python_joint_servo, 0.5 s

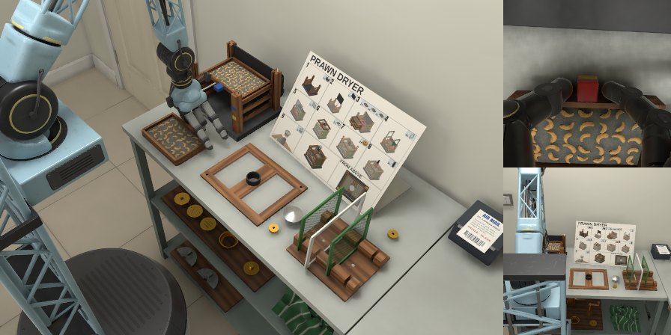R joints -3 41 0 134 11 -1 85, 529 17 29, 10 0 -99, -5 -100 0, 34, tips 0 -29 176, 30 125 157, 0 28 178, -30 125 157. Torso joints 590. Camera -138 -921 1066, 47 48 -74, 71 -71 0
arm.servo_j([-0.049, 0.712, -0.008, 2.345, 0.185, -0.017, 1.481])
arm.gripper.move(0.034)
arm.move_thumb(0.000, -0.029, 0.176)
arm.move_index(0.030, 0.125, 0.157)
arm.move_middle(0.000, 0.028, 0.178)
arm.move_ring(-0.030, 0.125, 0.157)
torso.move(0.590)

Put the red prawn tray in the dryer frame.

arm.gripper.move(0.005)
arm.move_thumb(0.000, -0.012, 0.172)
arm.move_index(0.030, 0.121, 0.160)
arm.move_middle(0.000, 0.005, 0.172)
arm.move_ring(-0.030, 0.123, 0.159)
